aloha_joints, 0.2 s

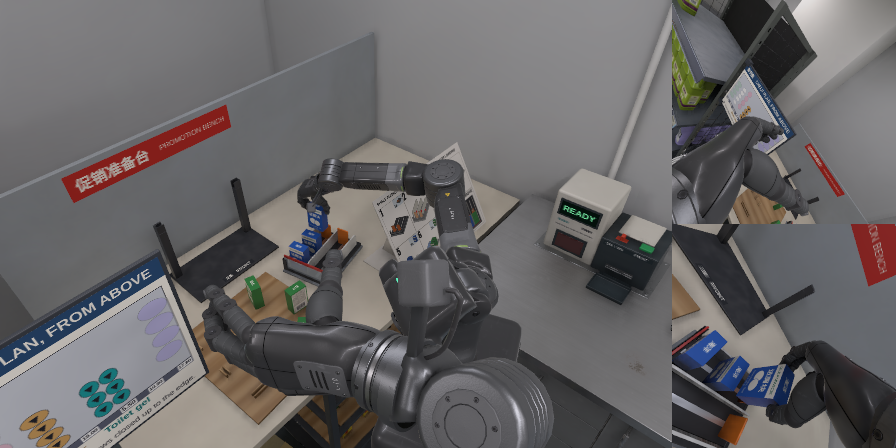R joints 110 70 -119 76 69 -50 17, 532 -590 1066, -4 -34 -94, 99 -12 0, 51, tips 16 10 124, 24 77 125, 7 76 126, -10 42 56, -22 42 51. L joints 25 131 68 97 -57 86 -49, 140 180 1668, 64 -75 -18, -74 -66 10, 96, tips 15 12 123, 21 -106 124, 4 -106 125, -13 -107 122, -28 -104 102. Torso joints 379. Base. Camera -58 431 1999, 35 -68 -65, -91 -41 -6
[0.442, 2.289, 1.189, 1.696, -0.999, 1.508, -0.860, 1.00, 0.015, 0.012, 0.123, 0.021, -0.106, 0.124, 0.004, -0.106, 0.125, -0.013, -0.107, 0.122, -0.028, -0.104, 0.102, 1.923, 1.221, -2.082, 1.332, 1.205, -0.873, 0.304, 0.54, 0.016, 0.010, 0.124, 0.024, 0.077, 0.125, 0.007, 0.076, 0.126, -0.010, 0.042, 0.056, -0.022, 0.042, 0.051, 0.379, 0.000, 0.000, 0.000]

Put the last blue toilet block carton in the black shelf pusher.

[0.442, 2.290, 1.189, 1.694, -0.999, 1.508, -0.860, 1.00, 0.015, 0.012, 0.123, 0.021, -0.106, 0.124, 0.004, -0.106, 0.125, -0.013, -0.107, 0.122, -0.028, -0.104, 0.102, 1.887, 1.210, -2.096, 1.303, 1.215, -0.817, 0.280, 0.39, 0.015, 0.023, 0.123, 0.023, 0.072, 0.124, 0.006, 0.070, 0.124, -0.011, 0.042, 0.056, -0.022, 0.042, 0.051, 0.379, 0.000, 0.000, 0.000]
